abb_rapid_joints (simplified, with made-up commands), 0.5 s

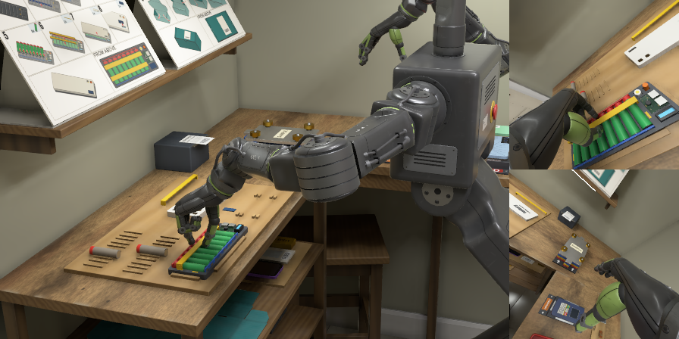R joints -39 76 92 136 98 -103 32, 266 -380 267, 0 0 -100, 100 0 0, 96, tips 15 -12 123, 21 106 124, 4 106 125, -13 107 122, -28 104 102. L joints 100 85 -114 124 48 -54 60, 428 362 45, 3 1 -100, -99 -10 -3, 7, tips 15 -31 124, 15 -63 125, 6 -43 68, -10 -41 62, -21 -40 56. Torso joints 346. Base. Camera -307 1585 721, 41 -84 -35, -90 -43 -3
T_ROB_R: MoveAbsJ [-39.5,75.5,91.5,136.0,98.4,-102.6,32.5], v10, fine, tool0;
T_ROB_R: g_MoveTo 96.0;
T_ROB_R: Set_thumb [14.9,-12.0,123.1];
T_ROB_R: Set_index [21.1,105.6,124.2];
T_ROB_R: Set_middle [3.9,106.3,125.3];
T_ROB_R: Set_ring [-12.5,106.7,121.6];
T_ROB_R: Set_little [-28.2,104.4,102.2];
T_ROB_L: MoveAbsJ [99.7,85.0,-114.4,124.5,48.3,-53.7,60.3], v10, fine, tool0;
T_ROB_L: g_MoveTo 6.6;
T_ROB_L: Set_thumb [15.2,-31.5,124.0];
T_ROB_L: Set_index [15.3,-62.9,125.4];
T_ROB_L: Set_middle [6.3,-43.3,68.4];
T_ROB_L: Set_ring [-9.5,-40.9,61.8];
T_ROB_L: Set_little [-21.5,-39.6,55.5];
Set_torso [346.0];
Set_base [0.0,0.0,0.0];

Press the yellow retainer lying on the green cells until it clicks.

T_ROB_L: MoveAbsJ [100.6,84.4,-113.5,123.4,52.5,-54.7,57.6], v20, fine, tool0;
T_ROB_L: g_MoveTo 0.5;
T_ROB_L: Set_thumb [14.9,-37.7,124.0];
T_ROB_L: Set_index [16.1,-53.6,125.5];
T_ROB_L: Set_middle [6.4,-43.5,74.1];
T_ROB_L: Set_ring [-9.5,-40.3,66.5];
T_ROB_L: Set_little [-20.7,-39.1,59.4];
